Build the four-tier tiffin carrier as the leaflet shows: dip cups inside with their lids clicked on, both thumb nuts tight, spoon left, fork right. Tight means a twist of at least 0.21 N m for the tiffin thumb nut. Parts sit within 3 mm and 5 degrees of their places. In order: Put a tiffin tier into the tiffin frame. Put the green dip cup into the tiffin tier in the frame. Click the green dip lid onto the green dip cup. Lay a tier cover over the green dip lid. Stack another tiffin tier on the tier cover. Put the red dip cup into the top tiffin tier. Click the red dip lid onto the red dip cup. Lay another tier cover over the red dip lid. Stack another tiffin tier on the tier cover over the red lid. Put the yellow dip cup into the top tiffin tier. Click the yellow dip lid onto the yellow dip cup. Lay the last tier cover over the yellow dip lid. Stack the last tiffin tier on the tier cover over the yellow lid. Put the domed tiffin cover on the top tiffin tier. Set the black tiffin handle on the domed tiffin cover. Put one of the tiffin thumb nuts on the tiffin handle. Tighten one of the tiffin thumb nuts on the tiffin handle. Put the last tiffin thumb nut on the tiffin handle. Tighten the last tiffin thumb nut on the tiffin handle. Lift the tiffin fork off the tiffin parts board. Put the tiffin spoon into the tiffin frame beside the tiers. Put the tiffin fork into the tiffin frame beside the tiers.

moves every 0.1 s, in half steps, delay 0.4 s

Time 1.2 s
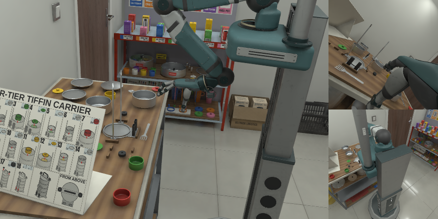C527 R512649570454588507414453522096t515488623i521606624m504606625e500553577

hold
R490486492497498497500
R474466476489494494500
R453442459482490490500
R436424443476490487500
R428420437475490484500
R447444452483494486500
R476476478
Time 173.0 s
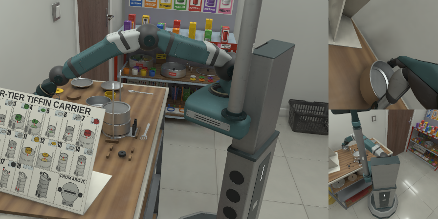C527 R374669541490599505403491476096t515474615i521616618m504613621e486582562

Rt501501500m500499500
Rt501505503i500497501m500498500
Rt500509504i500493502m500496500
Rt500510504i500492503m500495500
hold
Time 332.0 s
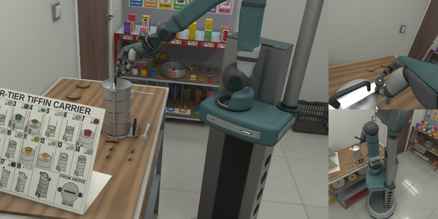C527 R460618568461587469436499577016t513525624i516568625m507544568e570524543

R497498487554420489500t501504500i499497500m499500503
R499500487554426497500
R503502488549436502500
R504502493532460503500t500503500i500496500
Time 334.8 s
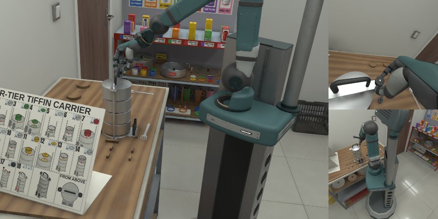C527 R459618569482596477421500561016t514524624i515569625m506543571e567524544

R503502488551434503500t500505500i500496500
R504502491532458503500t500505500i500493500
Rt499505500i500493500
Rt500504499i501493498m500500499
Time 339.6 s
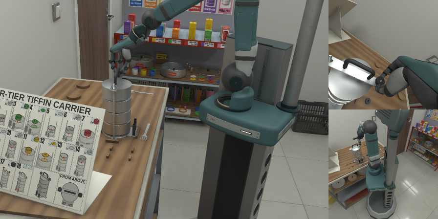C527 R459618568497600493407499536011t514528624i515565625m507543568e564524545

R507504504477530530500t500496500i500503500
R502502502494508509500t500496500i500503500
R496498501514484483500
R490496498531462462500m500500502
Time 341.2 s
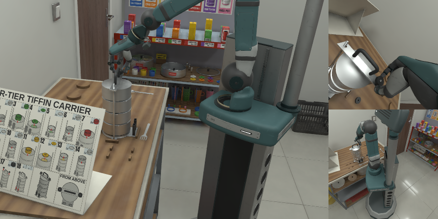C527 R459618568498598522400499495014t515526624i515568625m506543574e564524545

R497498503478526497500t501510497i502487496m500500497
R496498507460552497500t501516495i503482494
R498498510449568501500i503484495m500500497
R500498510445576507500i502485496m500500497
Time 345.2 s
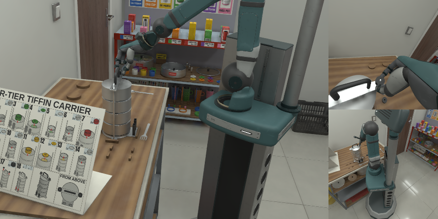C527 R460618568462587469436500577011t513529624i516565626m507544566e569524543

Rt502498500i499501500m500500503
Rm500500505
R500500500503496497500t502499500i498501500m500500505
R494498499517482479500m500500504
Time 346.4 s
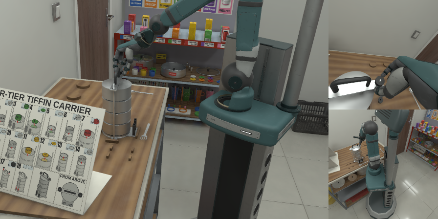C527 R459618568483596477420500560018t515523624i515570626m507544574e566524544

R503502488549434502500i500494500
R502500492532460503500t500504500i500499499
Rt500504499i501492498
R500500498502498500500t500510497i502486496m500500497
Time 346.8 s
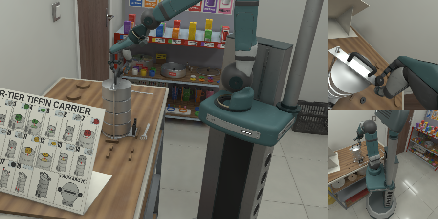C527 R459618568501599512400500508017t515524624i515569626m507544574e564524545

R500500498496504499500t500516495i503481494
R500498502478526497500m500500497
R497498505460552497500t501516496m500500497
R498498508449570501500m500500497
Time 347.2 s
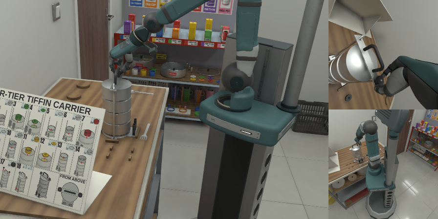C527 R459618568492594534403500477012t516527624i515565625m507544574e566524544

R502498511445576507500m500500497
R504500511446580515500t504515496i502486496m500500497
R508500510444582521500t505516495i502484495m500500497
R510502508447578529500i503484495m500500497
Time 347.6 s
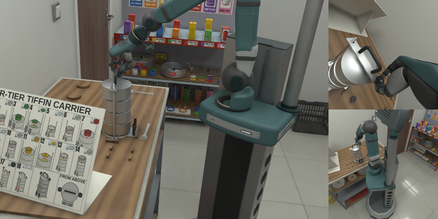C527 R459618568500599517400500500011t513528624i515564625m507544570e564524545

R510504508451572539500t505512497i502487496
R511506504455562546500t502504499i501496499m500500501
R511506504461550547500t500498500i500501500
R507504504477530532500t500496500i500503500
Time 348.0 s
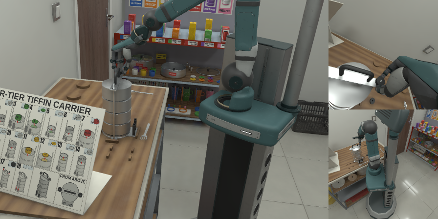C527 R459618568487597480416500555010t512529624i515564625m507544566e567524544

R502502502494508509500t500495501i500504500m500500501
R496498501514484483500t500496500
R492496500531462462500m500500502
R488494497543444454500t502499500i500501500m500500504
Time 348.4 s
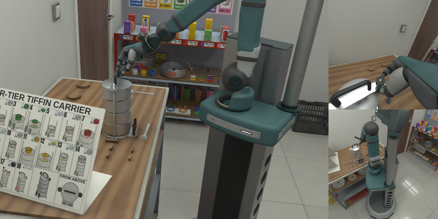C527 R460618568452581466443500582012t512528624i515565625m507544566e570524543

R489494496546434457500m499500505
R491496492551426464500i500501500m499500505
R492498490553420472500t502500500
R494498489553420481500
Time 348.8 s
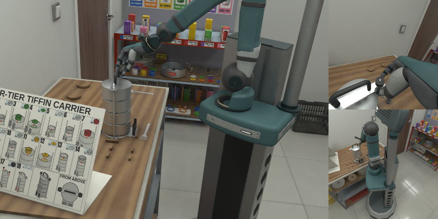C527 R460618568467590470432499574018t512523624i515569625m507544568e568524544

R497500487554422489500t501505500i500495500m500500501
R501502486554426497500t500504500m500500501
R504502489549434502500i500495500
R504500493532460503500t500503500i500494500
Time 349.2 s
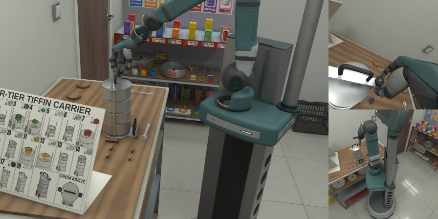C527 R459618568497600493407499535019t514523624i515570626m506544573e564524545

R501500496512484501500t500503500i500499499
Rt500504500i500499499
R500500500496504499500t500504499i501492498
R498498502478526497500t501510497i502485496m500500497
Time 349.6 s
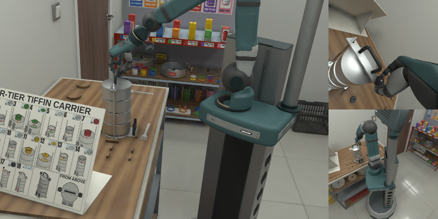C527 R459618568495595529401500484014t515526624i515567626m506543574e565524544

R497498505460552497500t502516495i503480494
R498498510449570501500m500500497
R502498511445576507500i502483495m500500497
R504500511446580515500m500500497
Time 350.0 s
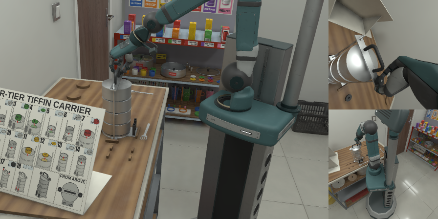C527 R459618568493594532402500479012t515528624i515566626m506544574e565524544

R508502510446582521500m500500497
R510502508448578532500
R511504506451572539500t504512497i502488496m500500498
R511506504456562544500t502504499i501496499m500500501
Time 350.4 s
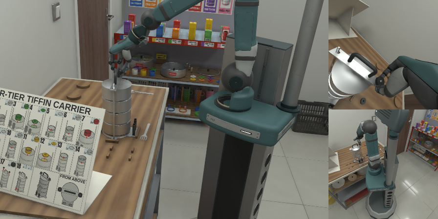C527 R459618568500600502402499521011t513528624i516564625m506544571e564524545

R511506504462550545500t500498500i500501500
R509504504477530532500t500496500i500503500
R503502503494508511500t500495500i499504500
R496500501514484483500i500503500
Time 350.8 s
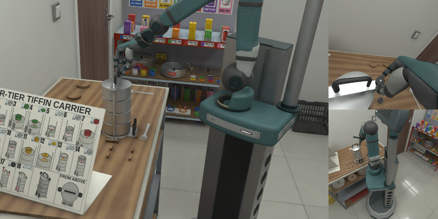C527 R459618568467590470432500574011t512528624i515564625m506544567e569524543

R490496498531462462500t501499500i500503500m500500501
R488494497543444454500t502500501m500500502
R489494496546434457500m500499503
R491496492551426464500t502500501m500499503
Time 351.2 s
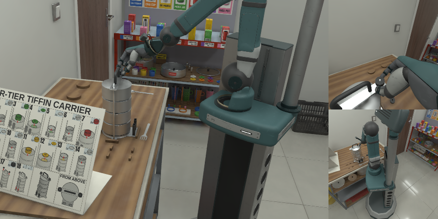C527 R460618568447578466446500584016t512525624i515567626m506544569e571524543

R492496490553420471500m500500502
R494498489553420481500t501500500m500500502
R499500487554420489500t501506500i500494500m500501502
R501502488554426497500
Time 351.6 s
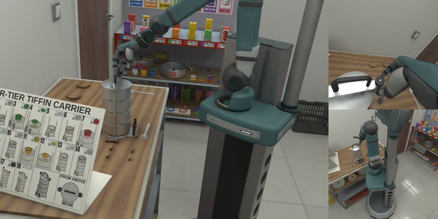C527 R459618568482596477420499560018t514523624i515570626m506544571e566524544

R503502488549434502500t500506500i500494500
R502500492532460503500t500501500i500498500
R501500496t500507498i501492498m500500499
R500500498502498500500t500513496i502486496m500500497
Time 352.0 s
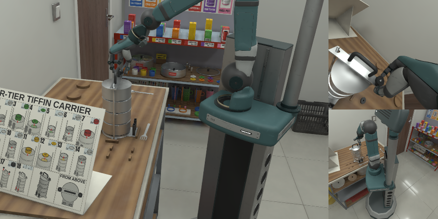C527 R459618568501599512400500508017t515524625i515569626m506543573e564524545

R500500498496504499500t500510497i502489497
R498498502478526497500t500507498i501492498m500500497
R497498505460552497500t500508498i501491497m500500497
R498498510449568499500t501510498i501489497m500500497
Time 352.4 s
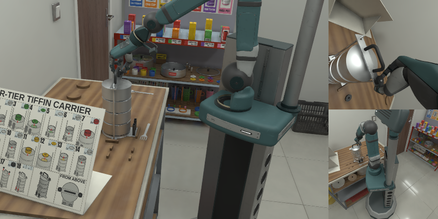C527 R459618568492594534403500477012t516527625i515566626m506544574e566524544

R500498510446576505500t503512497i502489497m500500497
R504500511446580515500t504513497i502488497m500500497
R508500510446582523500t504514496i502488496m500500497
R510502508448578532500t505516496i502486496m500500497
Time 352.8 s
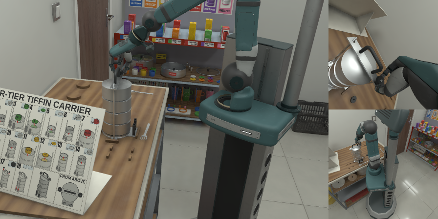C527 R459618568498598521400500495011t514528624i515565625m507544570e564524545

R510504508451572539500t504512497i501489497
R511504506455562546500t502504499i501496499m500500501
R511506504461550547500t501498500i500501500
R507504504477530532500t501496500i500503500
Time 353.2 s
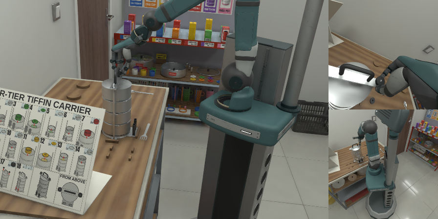C527 R459618568491598484413500549011t512528624i516564625m507544567e565524545

Rt501494500i500504500
hold
Rt501498500i500503500m500500502
Rm500499505
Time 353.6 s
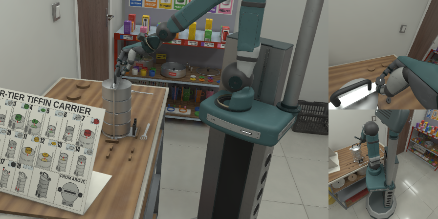C527 R460618568449579466445500584012t512528624i516566626m507544566e571524543

Rt502500501m500500505
Rm500500505
Rt502500500
R500500500503498497500
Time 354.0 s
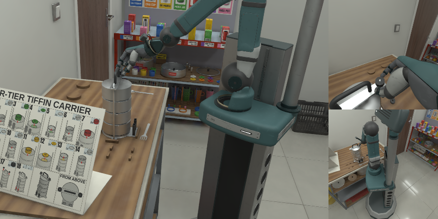C527 R460618568446577466447500585019t513523624i516570626m507544568e571524543

R496498499515482479500
R490496498531462462500m499500501
R489494496540446455500i499500500
R489494494546434457500m500500501
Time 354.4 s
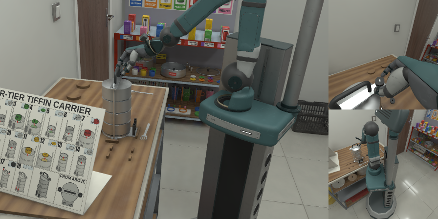C527 R460618568446577466447500585019t514523625i516570626m507544573e571524543

R491494492551426464500
R492496490553420472500
R494500489553420481500
R496500489554420489500t500504500i500494500
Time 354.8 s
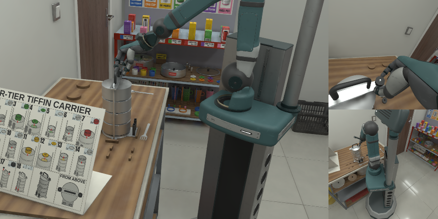C527 R459619568472592472429499570019t515523624i516570626m506544574e568524544

R501500488554426497500
R504502489549434502500t500504500i500493499
R504502491532458503500t500504500i501493499
Ri500498499
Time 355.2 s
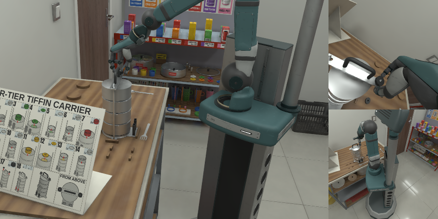C527 R459618568500600502402500522019t515523624i515571626m507544574e564524545

Rt500499500
R500500500496504499500t500505499i501492498m500500499
R497498503478526497500t501512497i502486496m500500497
R497498505460552497500t501516495i503482494
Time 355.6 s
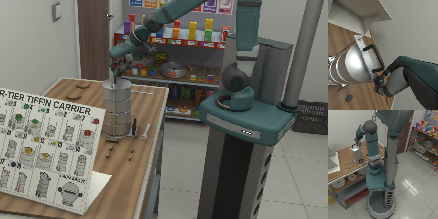C527 R459618568492594534403500478013t515527624i515566626m507544574e566524544

R498498508449568501500i503483495m500500497
R502498511445576507500t503516495m500500497
R506500511446580515500t506516495m500500497
R508500512446582521500m500500497
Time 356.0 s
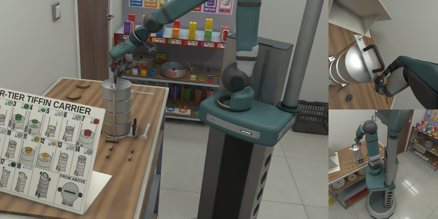C527 R459618568495595529401500483011t515528624i515565625m507544573e565524544

R510502510449578530500t509516496m500500497
R512504509451572539500t507512497i501488496
R513506505455562546500t503504499i500496499m500500501
R513506505461550547500t501499500i500501500
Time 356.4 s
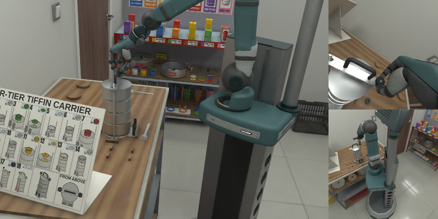C527 R459618568496600493406499535010t511529623i516563625m507544570e564524545

R511504504475530531500t502496500i500503500
R505502505492510509500t502495501i500502500
R495500503514484483500
R492496500531462462500t500499500
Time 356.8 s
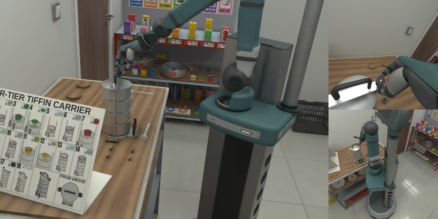C527 R459618568462587469436500577010t509529623i516564625m507544567e569524543

R490494498543446454500t501500500i500502500m500500502
R489494496546434457500t503500501i499502500m500500503
R489496494551426464500t504499501m500500504
R492498490553420472500m500500503
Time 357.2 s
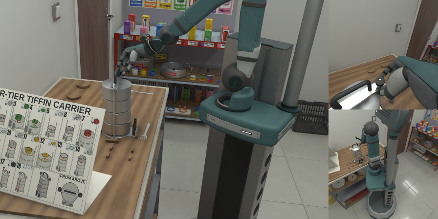C527 R460619568456584467440500580016t510524624i516568626m507544569e569524543

R496498489553420481500t502499500
R499498487554420489500t502505500i500494500m499500502
R501500488554426497500t501505500
R503502488549434502500i500494499
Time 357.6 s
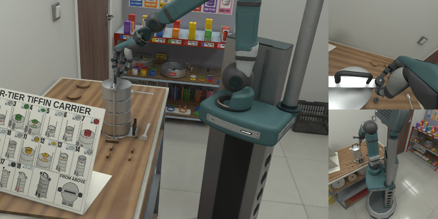C527 R459618568494599489409500543018t513524624i516570626m507544572e564524545

R502502490532460503500t500504500i500498499
Rt500504499i501491498m500500499
R500500498502498500500t501510497i502486496m500500497
R500500500496504499500t501511497i502485496
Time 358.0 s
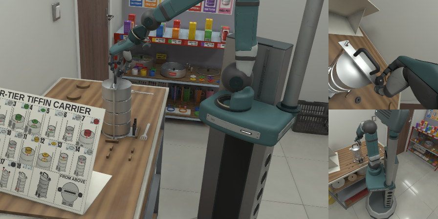C527 R459618568499598522400500495013t515527624i515567626m506544574e564524545

R499500504478526497500t500509498i501489497m500500497
R498498508460552497500t500507498i501490498m500500497
R498498510449570499500t502509498i502489497m500500497
R502498511446576505500t504512497i502487497m500500497
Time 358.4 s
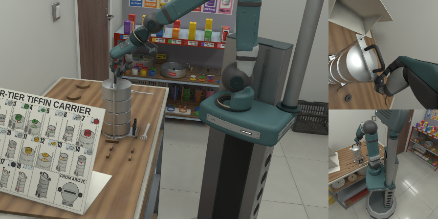C527 R459618567492594534403500477011t515529624i515565625m506544572e566524544

R506500511446580515500t507515496i502486496m500500497
R508502512446582523500t509517496i501485496m500500497
R510502508448578532500t510518495i501485495m500500497
R510504508451572539500t510512497i501488496
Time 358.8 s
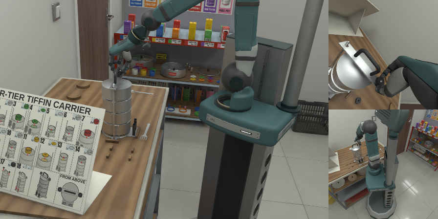C527 R459618567500599512400500508011t511527624i516564626m506544569e563524545

R511506506455562546500t505503500i501496499m500500501
R511508504461550547500t502497501i500501500
R509506504477530532500t502495501i500502500
R503504505494510509500t501494500i500504499
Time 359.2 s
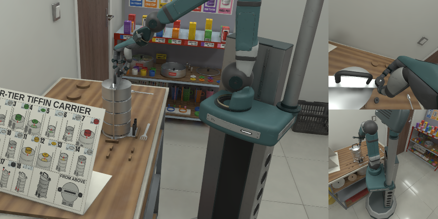C527 R459618568483596477420500560008t506530623i516563626m506544566e567524544

R495500503514484483500t505493501i500504499m500499503
R492496500531462462500t507494501i499505499m500500505
R490494498543446454500t507497501i499502500m500500506
R488494497546436457500t504501500
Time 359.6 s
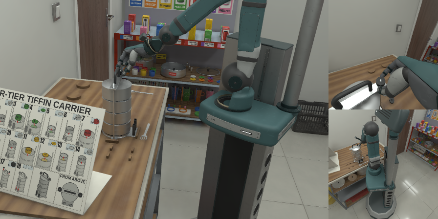C527 R460618568447578466446500584012t507528623i516566626m506544567e571524543

R491496494551426464500
R492498490553420472500m500500502
R495498487553420481500
R499498487554422489500t500504500i499496500
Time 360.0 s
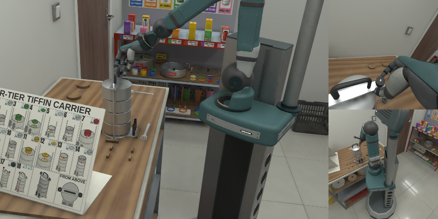C527 R460618568472592472428499570021t513521624i516571625m506543571e568524544

R501500488554426497500
R503502488551434503500t500504500i500495500
R502502492532460503500t500503500i500495500
R501500496512484501500t500503500i500495500
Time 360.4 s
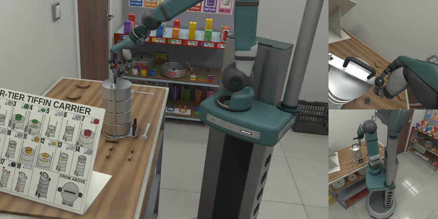C527 R459618568501600507401500515019t515523624i515571625m506543574e564524545

Rt500503500i500499500
R500500500496504499500t500504499i501494498m500500499
R499500504478528499500t501511497i502488496m500500497
R496500507460552497500t502516495i503483494
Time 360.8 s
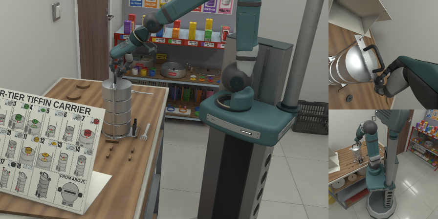C527 R459618567492594534403500477013t515527624i515566626m506543574e566524544

R498498510449568499500m500500497
R500498510446576505500i502484495m500500497
R504500511446582515500t506516496m500500497
R508500512446582523500t509516496i501485496m500500497
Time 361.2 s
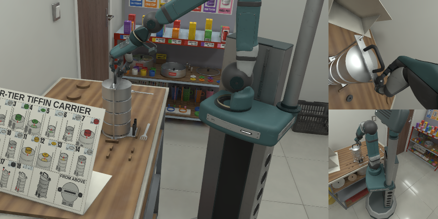C527 R459618567495595529401500483011t515528624i515565625m506543573e565524544

R512502511448578532500t513517496i501486496m500500497
R512506509451572539500t511512498i502490497
R511508504456562544500t504502500i501497499m500500501
R511510504462550545500t500496501i500501500
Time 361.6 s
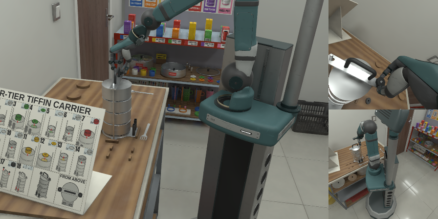C527 R459618567497600493406500535010t507528623i516563625m506544569e564524545

R507508504475532531500t501493501i499502499
R503506503t502492501i500502499
hold
Rt500497500
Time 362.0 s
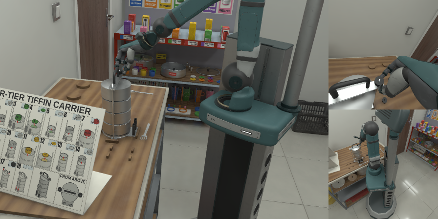C527 R460618568462587469436500576007t506532622i517564625m506544567e570524543

Rt500498500
Rt501499500m500500501
Rt504499501i499502501m500500503
Rt506500501m500500504
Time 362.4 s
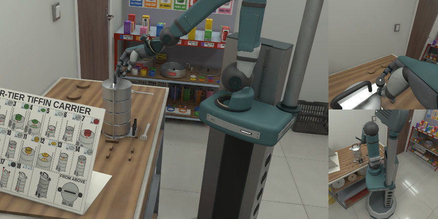C527 R460619568446577466447501585016t506524623i516567625m506544569e571524543

R500500500502498500500t506497501i499505500m500499503
R498500500507494495500t505497501m500500502
R498498500514488491500i500503500m500500502
R496498499517482489500
R497498497517482487500
R497498497517482487500
